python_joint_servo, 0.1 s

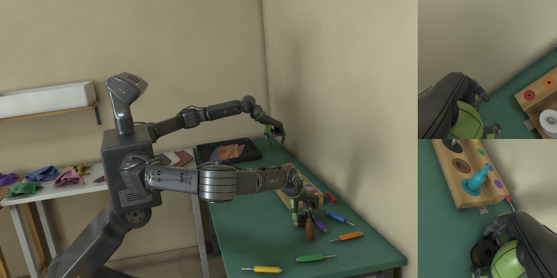R joints 102 57 -119 93 93 -35 3, 553 -274 22, 0 -2 -100, 85 53 -1, 56, tips 15 11 125, 24 82 125, 6 82 125, -10 41 66, -21 39 59. L joints 91 33 -79 68 -110 64 -152, 675 190 148, 3 -4 -100, -99 16 -4, 25, tips 15 -19 124, 15 -75 125, 6 -43 74, -10 -40 66, -21 -39 60. Torso joints 282. Base. Camera 55 -1254 663, 20 94 -29, 96 -24 -12
right.servo_j([1.785, 0.993, -2.069, 1.624, 1.626, -0.608, 0.051])
right.gripper.move(0.056)
right.move_thumb(0.015, 0.011, 0.125)
right.move_index(0.024, 0.082, 0.125)
right.move_middle(0.006, 0.082, 0.125)
right.move_ring(-0.010, 0.041, 0.066)
right.move_little(-0.021, 0.039, 0.059)
left.servo_j([1.582, 0.578, -1.379, 1.186, -1.916, 1.125, -2.649])
left.gripper.move(0.025)
left.move_thumb(0.015, -0.019, 0.124)
left.move_index(0.015, -0.075, 0.125)
left.move_middle(0.006, -0.043, 0.074)
left.move_ring(-0.010, -0.040, 0.066)
left.move_little(-0.021, -0.039, 0.060)
torso.move(0.282)
base.move(0.000, 0.000, 0.000)

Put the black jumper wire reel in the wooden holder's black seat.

right.servo_j([1.786, 0.994, -2.068, 1.624, 1.627, -0.609, 0.049])
right.gripper.move(0.045)
right.move_thumb(0.015, 0.018, 0.125)
right.move_index(0.023, 0.077, 0.125)
right.move_middle(0.006, 0.077, 0.125)
left.move_index(0.016, -0.075, 0.125)
